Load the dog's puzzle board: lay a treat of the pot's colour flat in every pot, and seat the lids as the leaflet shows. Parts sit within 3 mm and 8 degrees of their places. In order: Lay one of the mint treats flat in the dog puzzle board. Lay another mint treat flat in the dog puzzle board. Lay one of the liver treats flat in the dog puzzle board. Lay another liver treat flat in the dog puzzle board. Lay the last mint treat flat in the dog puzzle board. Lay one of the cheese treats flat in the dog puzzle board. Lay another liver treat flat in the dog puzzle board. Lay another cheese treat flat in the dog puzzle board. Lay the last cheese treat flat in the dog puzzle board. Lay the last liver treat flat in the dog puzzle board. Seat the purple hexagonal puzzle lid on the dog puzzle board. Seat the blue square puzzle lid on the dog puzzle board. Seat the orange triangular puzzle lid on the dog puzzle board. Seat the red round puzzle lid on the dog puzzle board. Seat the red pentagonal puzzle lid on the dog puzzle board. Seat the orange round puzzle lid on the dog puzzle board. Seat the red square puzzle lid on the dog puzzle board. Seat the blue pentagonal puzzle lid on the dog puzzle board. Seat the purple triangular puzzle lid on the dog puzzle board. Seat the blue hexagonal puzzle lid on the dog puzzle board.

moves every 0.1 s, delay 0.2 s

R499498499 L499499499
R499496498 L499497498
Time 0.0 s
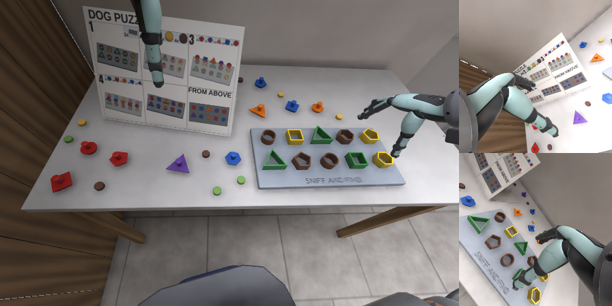C556 R579567312500600500476500597081t513490603i518589604m503590605e633540236 L475535314500600500524500403080t513510603i518411604m503410605e410496267 E485543

R500491498e500493500 L500491497e502488494
R500485498501500500500e501485499 L500485497501500500500e504478490
R500480497e502477499 L500479496e504474489
R499477497e501474500 L499476496e504473489
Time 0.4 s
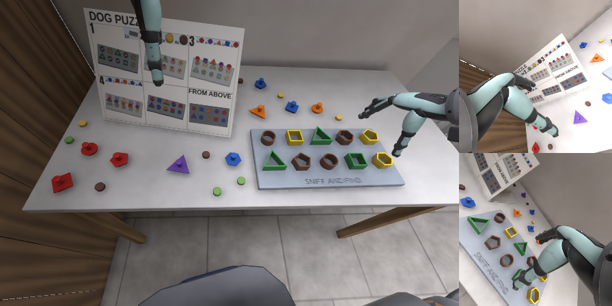C556 R578567313500600500476500597081t513490603i518589604m503590605e633540236 L475534315500600500524500403080t513510603i518411604m503410605e410494265 E485543

R499473498e501474502 L499474498e505473489
R499476499e501476502 L499476500e504476492
R499477500e501474500 L499478500e504477493
R499479499e501475499 L499480499e503479494
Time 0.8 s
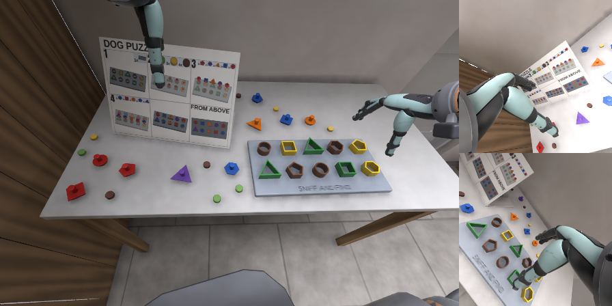C553 R577568319500600500476500597081t513490603i518589604m503590605e632541243 L474535321500600500524501403080t513510603i518411604m503410605e411493266 E485543

R499480498e501477500 L499480498e503480495
R499478499e501475499 L499479498e503478494
R499479499e501474499 L499480499e503479495
R499479499e501475499 L499479499e503479495
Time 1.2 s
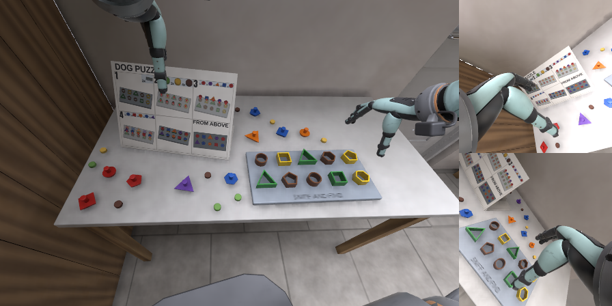C550 R575570324500600500476500597081t513490603i518589604m503590605e631540249 L472537326500600500524500403080t513510603i518411604m503410605e411493268 E485543

R500478499e500475499 L499479499e504479495
R499479499e500477499 L499480499e503481496
R499481499e500478500 L499481499e503482497
R499480499e500477500 L499481499e503481497
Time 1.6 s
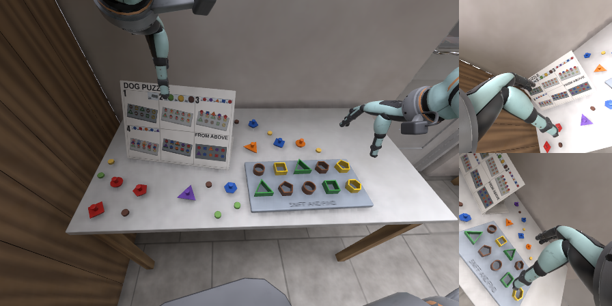C548 R574571329500600500476500597081t513490603i518589604m503590605e630540253 L471538331500600500524500403080t513510603i518411604m503410605e411494271 E485543

R499479499e500476499 L499481499e503480497
R499479499e500476500 L499479499e503480497
R499479498e500476500 L499479499e503480497
R499479499e500476500 L499480499e503480497
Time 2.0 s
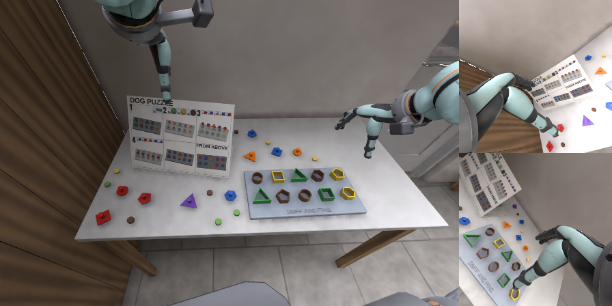C546 R573573333500600500476500597081t513490603i518589604m503590605e629540257 L470540335500600500524501403080t513510603i518411604m503410605e411496273 E485543

R499479499e500477501 L499480499e503480497
R499481499e500478500 L499481500e503480498
R499484499500500500500e500478500 L499485500e502481499
R499490499e500485501 L498491499e501487500
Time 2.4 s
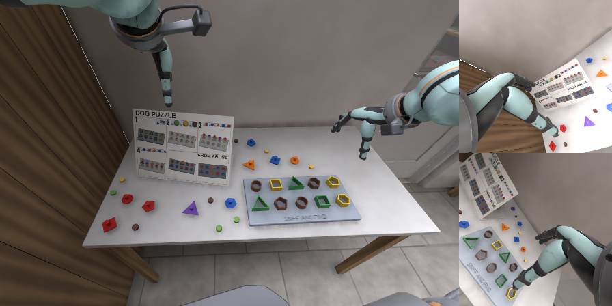C545 R572574337500600500476500597081t513490603i518589604m503590605e628539260 L469541339500600500524500403080t513510603i518411604m503410605e411496275 E485543

Re500495501 Le501495500
R499498499
hold
R499497499500500500500 L499496499500500500500
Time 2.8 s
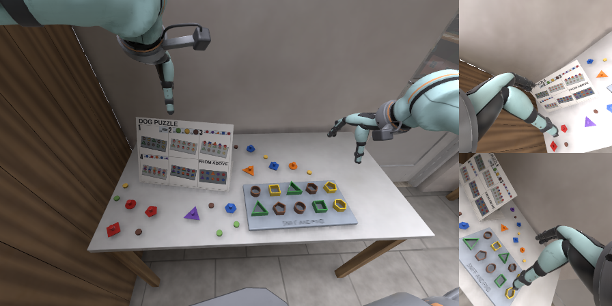C544 R572577338500600500476500597081t513490603i518589604m503590605e628540262 L468544340500600500524500403080t513510603i518411604m503410605e411497276 E485543

hold
hold
L500500497499501500500
L501504497498502500500
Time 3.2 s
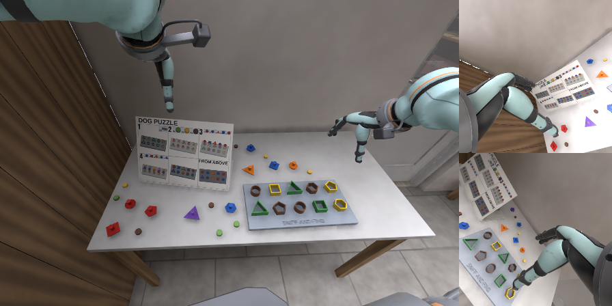C544 R572576338500600500476500597081t513490603i518589604m503590605e628540261 L468544340500600500524500403080t513510603i518411604m503410605e411497275 E485543

L502510497497505500500
L504516497495508500500e496515510
L505522495493510500500e495521513
L506528493492512499500e494525514
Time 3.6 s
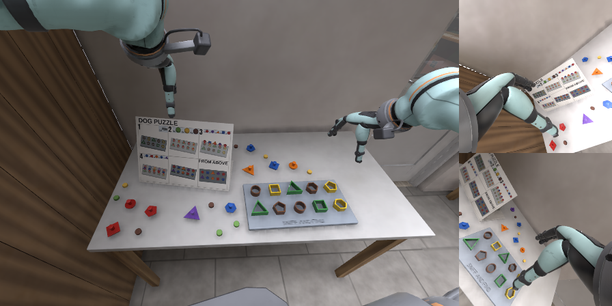C544 R572576338500600500476500597081t513490603i518589604m503590605e628540262 L470549339499600495517495402080t513510603i518411604m503410605e410501278 E485543

L508532491491515499500e492531515
L509534489491517498500e491538516
L510537487490519496500e490544515
L511539484490521494500e490549513
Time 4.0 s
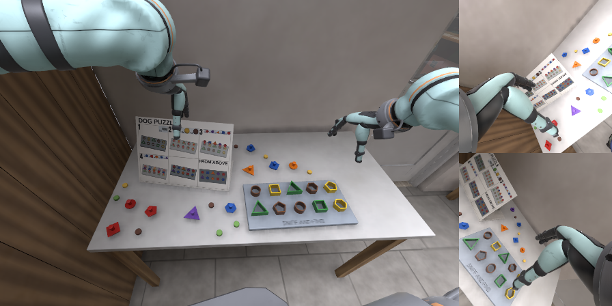C544 R572577338500600500476500597081t513490603i518589604m503590605e628540261 L474563336498598482495482402080t513510603i518411604m503410605e407514284 E485543

Re500500500 L511539482491522492500e489554510
L510539480492523490500e489561506
L509537479493523488500e489565500
L507536478495522485500e491568494
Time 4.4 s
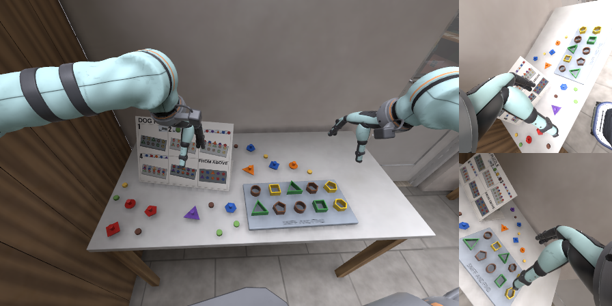C544 R572576338500600500476500597081t513490603i518589604m503590605e628539261 L479580328500595469460471413080t513510603i518411604m503410605e402537288 E485543

L506534478497521483500e492571486
L503532479499519482500e494574478
L499530480502516481500e496573470
L494530482505512480500e498571461
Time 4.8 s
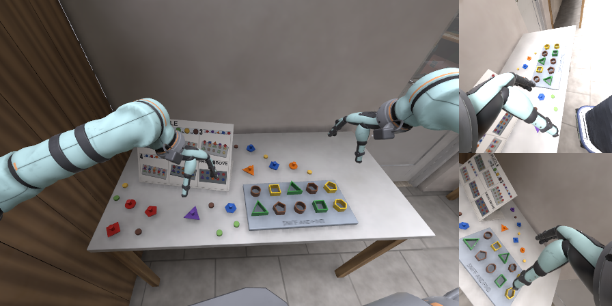C544 R572577338500600500476500597081t513490603i518589604m503590605e628540261 L482596319511592462429481432080t513510603i518411604m503410605e398569283 E485543

L489531483507509480500e501568452
L484532483508505481500e505563444
L478534482509501484500e509557437
L473536480511497487500e512549432
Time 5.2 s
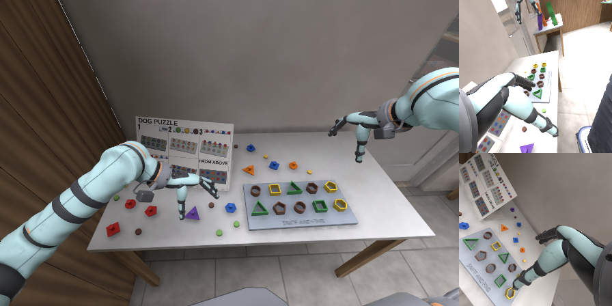C544 R572576338500600500476500597081t513490603i518589604m503590605e628540261 L478610312534589468419511442080t513510603i518411604m503410605e398598262 E485543

L468539478512494490500e515541427
L463541474511491494500e518532425
L460543469510489497500e521522424
L458544462509489501500e524513424
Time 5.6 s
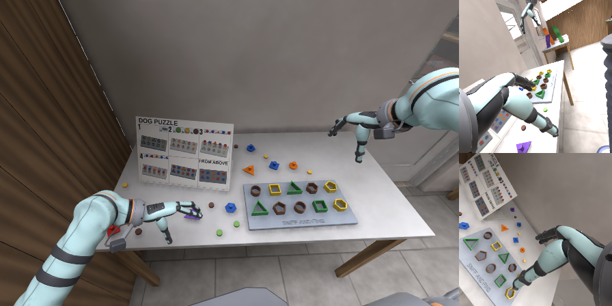C544 R572576338500600500476500597081t513490603i518589604m503590605e628540261 L465627304550586487428533440080t513510603i518411604m503410605e405617230 E485543

L457544455507489506500e526505427
R500498499 L457542449505488509500e527497430
L458538444502489511500e526490435
L461533440500491513500e526484440
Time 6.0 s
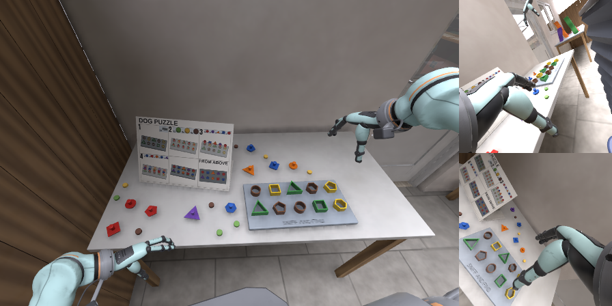C544 R572576338500600500476500597081t513490603i518589604m503590605e628539262 L446646286546589506437537432080t513510603i518411604m503410605e416619198 E485543

L463529437499493514500e526480446
L467524436498495514500e525477452
L471518438496496514500e523475459
L474513441495497513500e521475465
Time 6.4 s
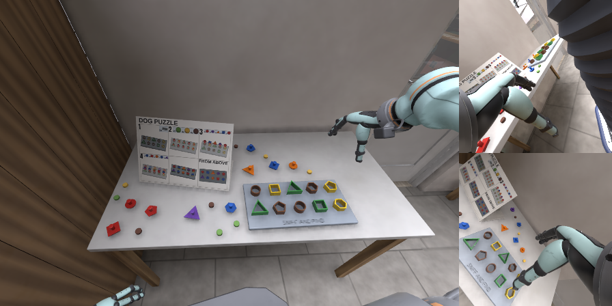C544 R572576338500600500476500597081t513490603i518589604m503590605e628539262 L428660259526596511440525424080t513510603i518411604m503410605e427611173 E485543

L478509446495499512500e519476471
L482505452495500511500e516479477
L486501460495500509500e513482482
L490500469495500506500e510485486
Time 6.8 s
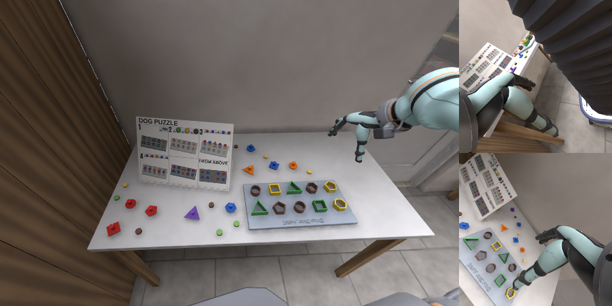C544 R572576338500600500476500597081t513490603i518589604m503590605e628539262 L417665235508600505439509421080t513510603i518411604m503410605e436600160 E485543

L493500478496500504500
L495499487498500503500
hold
L499499500
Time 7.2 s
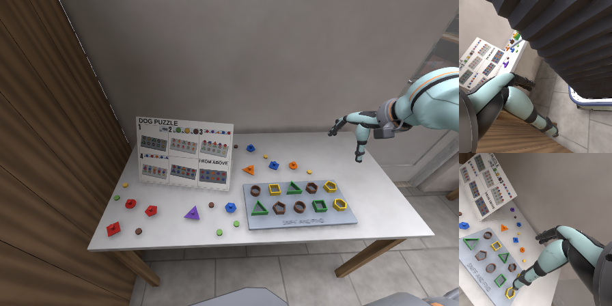C544 R572576338500600500476500597081t513490603i518589604m503590605e628539262 L414665224500600500439500421080t513510603i518411604m503410605e439595155 E485543

hold
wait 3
L499498501
hold
hold
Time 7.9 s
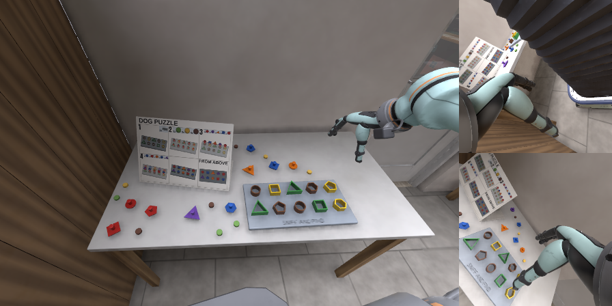C544 R572576338500600500476500597081t513490603i518589604m503590605e628539262 L414665224500600500439500421080t513510603i518411604m503410605e439595155 E485543

hold
Rm500497500
Ri498500500m500480498
Ri496500500m501457483
Ri496500500m502453463
Ri497500500m501470463
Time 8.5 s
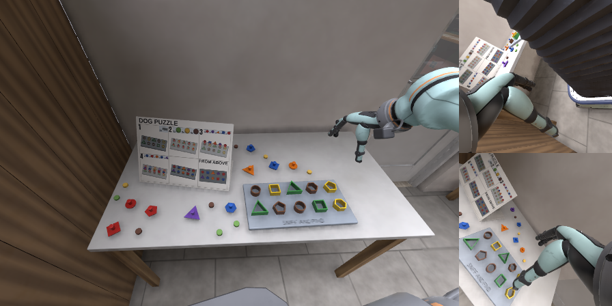C544 R572576338500600500476500597076t513490603i516589604m504567602e628539262 L414664224500600500439500421080t513510603i518411604m503410605e439595155 E485543

Rm501489477
hold
Rm500499495
hold
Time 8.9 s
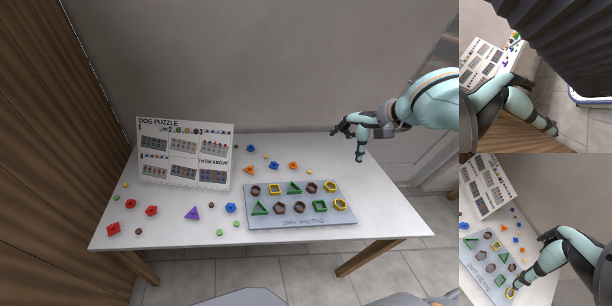C544 R572576338500600500476500597061t513490603i513589604m505537566e628539262 L414664224500600500439500421080t513510603i518411604m503410605e439595155 E485543

R501501501
R508507504e502513498
R517518507e504527495
R523532509500499501500e503541493 Le501500500
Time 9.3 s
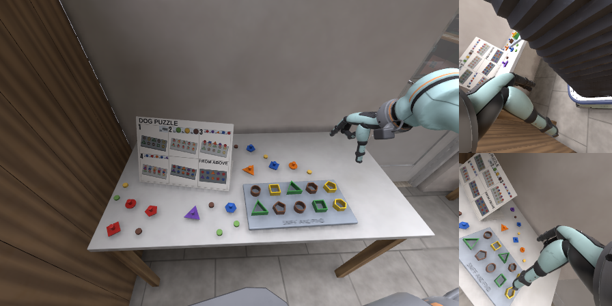C544 R574578339500600500476500597061t513489603i513589604m505537562e629542262 L414664224500600500439500421080t513510603i518411604m503410605e439595155 E485543

R522548510499497502500e500552493
R512566509497494502500e493566497
R493581507496489501500e483575503
R466589504496482501500e471578509
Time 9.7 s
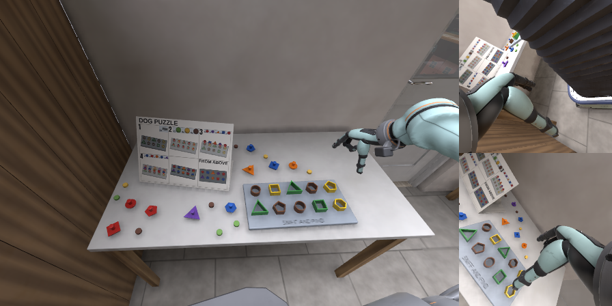C544 R582599343497600498471502596061t513489603i513589604m505537562e628564260 L414664224500600500439500421080t513510603i518411604m503410605e439595155 E485543

R437589499497476502500e459576515
R413580494498471501500e449568520
R397566489501467500500e442558524
R393548484504466501500e441545523
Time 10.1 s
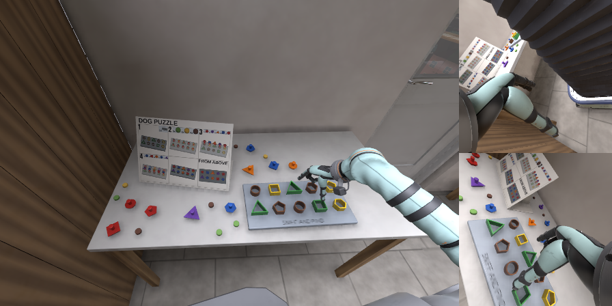C544 R558638342497600491440506580061t513489603i513589604m505537562e611597266 L413664224500600500439500421080t513510603i518411604m503410605e439595155 E485543

R402531480506469501500e446533519
R420517480506474501500e456522515
R445508485505481501500e469513510
R472503492503490501500
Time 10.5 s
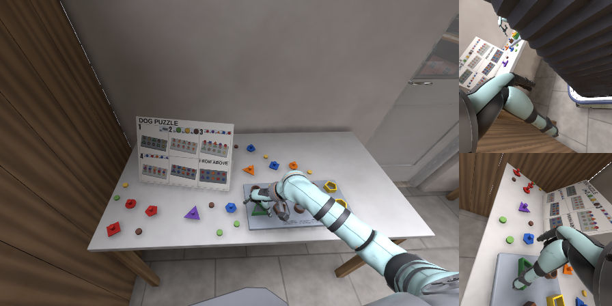C544 R517654335500600497411502545061t513489603i513589604m505537562e589612275 L414665224500600500439500421080t513510603i518411604m503410605e440595155 E485543

R491500497
hold
R501499500500500500500
hold
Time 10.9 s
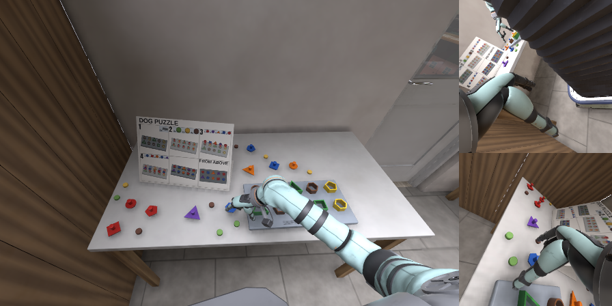C544 R509655333500600500407500537061t513489603i513589604m505537562e584613277 L414664224500600500439500421080t513510603i518411604m503410605e439595155 E485543

R499500500500502500500t500504501i500496501
R498504499500506500500t500510501i500491501
R497511499500510500500t500511501i500488501
R497521500500512500500t500513500i500487500 L500499500
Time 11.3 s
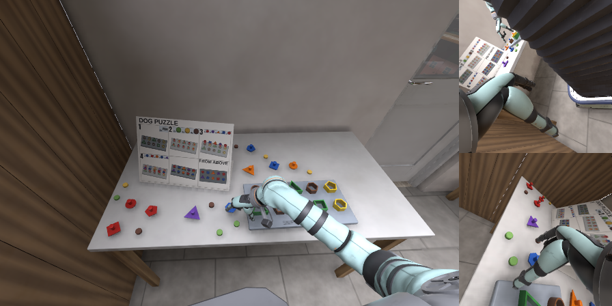C544 R509656333500600500408500540054t513494604i513584605m505537562e583614276 L414664224500600500439500421080t513510603i518411604m503410605e439595155 E485543

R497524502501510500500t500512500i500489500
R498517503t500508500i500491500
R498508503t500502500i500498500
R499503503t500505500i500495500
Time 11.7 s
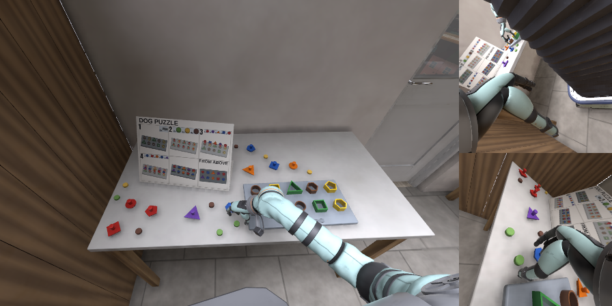C544 R508665334500600500415500552033t513508605i513570605m505537562e579618271 L414665224500600500439500421080t513510603i518411604m503410605e439595155 E485543

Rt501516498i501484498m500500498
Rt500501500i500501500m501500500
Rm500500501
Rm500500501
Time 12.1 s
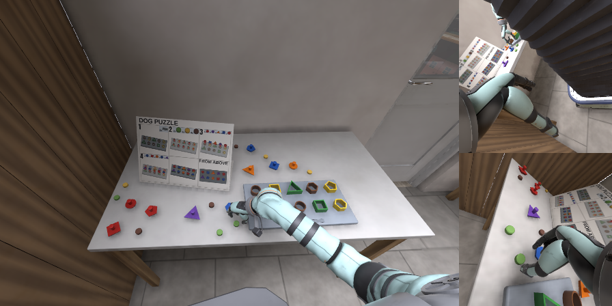C544 R507666334500600501414500552018t513517604i514560605m505537561e578618272 L414665224500600500439500421080t513510603i518411604m503410605e439595155 E485543

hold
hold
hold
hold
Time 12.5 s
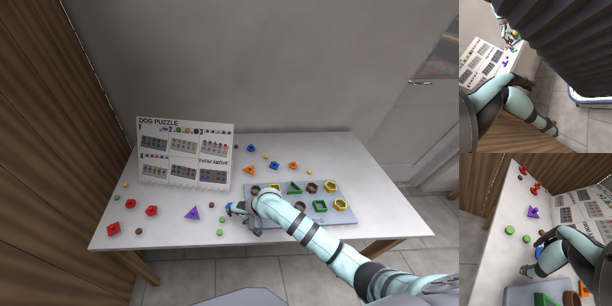C544 R507666334500600501414500552030t513510605i513569605m505536562e578618272 L414665224500600500439500421080t513510603i518411604m503410605e439595155 E485543

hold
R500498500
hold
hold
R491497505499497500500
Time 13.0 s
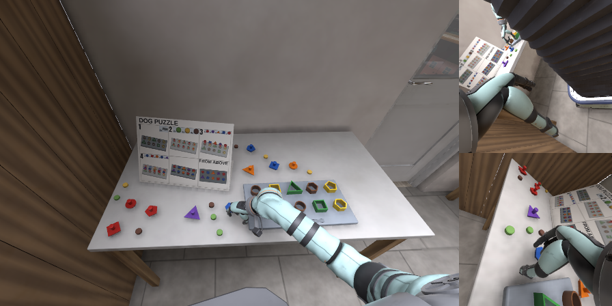C544 R507665334500600501414500552030t513510605i513569605m505537562e578618272 L414665224500600500439500421080t513510603i518411604m503410605e439595155 E485543

R480496510499494500500
R467495510500493500500
R457494508500493500500
R459496508500493500500
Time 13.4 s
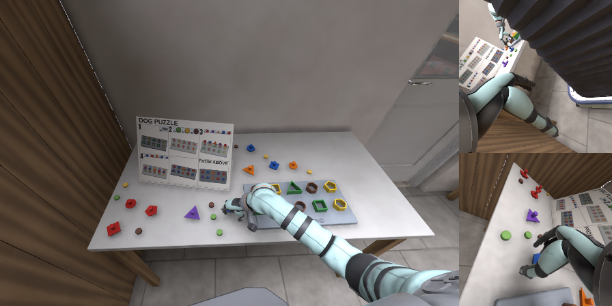C544 R499664337500600500411500545030t513510605i513569605m505537562e572617278 L414664224500600500439500421080t513510603i518411604m503410605e439595155 E485543

R468500507500494500500
R482503506500496500500
R493504504
R499502502
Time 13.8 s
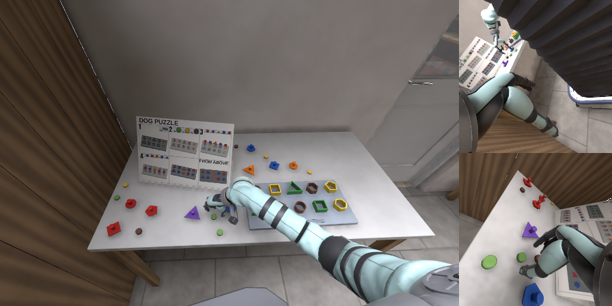C544 R485665341501600499407501538030t513510605i513569605m505537562e562615286 L414665224500600500439500421080t513510603i518411604m503410605e440595155 E485543

hold
hold
hold
hold
R500513500t500507500i500494500
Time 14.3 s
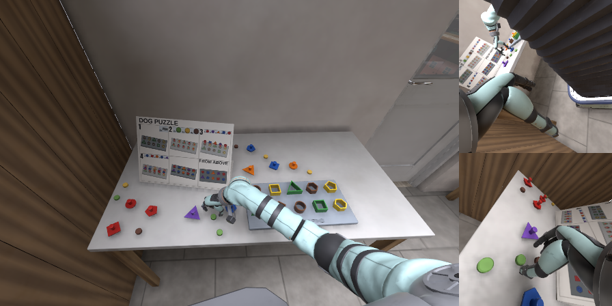C544 R485665341500600500407500537030t513510605i513569605m505537562e561615287 L414665224500600500439500421080t513510603i518411604m503410605e439595155 E485543

R501525500t500512500i500489500
R501521500t500513500i500488500
R500512500t500511500i500488500
R500505500t500511500i500488500
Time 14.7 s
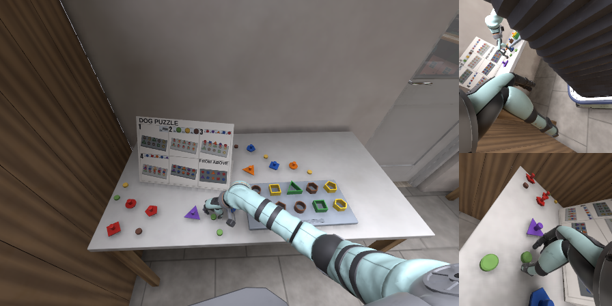C544 R485673341500600499407500537016t513520605i513560605m505536562e559615286 L414665224500600500439500421080t513510603i518411604m503410605e439595155 E485543

R501501500t500503499i500497499
R501500500t501510496i501490496m500500498
Rt502518492i503482492m500500497
Rt502521492i503479492
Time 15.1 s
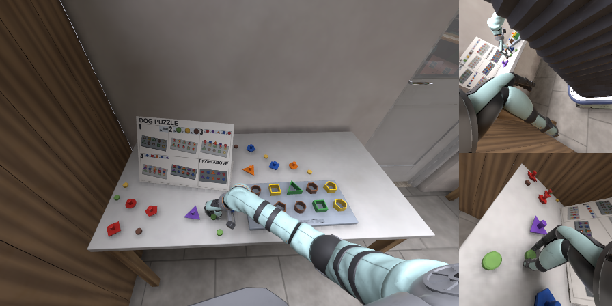C544 R485675341500600500407500537009t513524605i513555605m505537562e558615286 L414665224500600500439500421080t513510603i518411604m503410605e439595155 E485543

Rt502522492i504479492m500500497
R500497500
R500486500m500500497
R503475501e507500498
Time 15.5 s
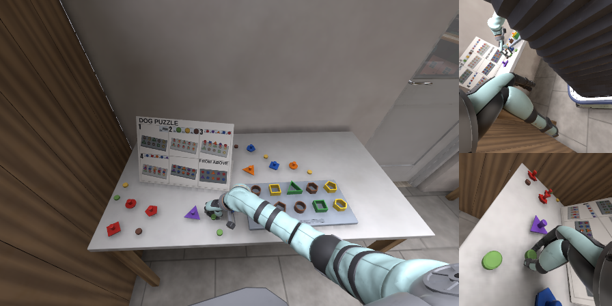C544 R485675341500600500407501537008t512525604i515554605m505537558e558615286 L414665224500600500439500421080t513510603i518411604m503410605e439595155 E485543

R516473502
R529476504t505521493m500500498
R539481505
R544485506
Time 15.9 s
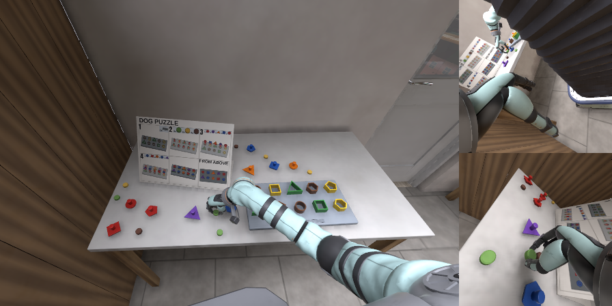C544 R491664342500600500407500537008t511525604i517554605m505537556e566615285 L414665224500600500439500421080t513510603i518411604m503410605e440595155 E485543

R546490506m500500498
R547493506t506521492
R547496506500499500500
R546498505m500501499
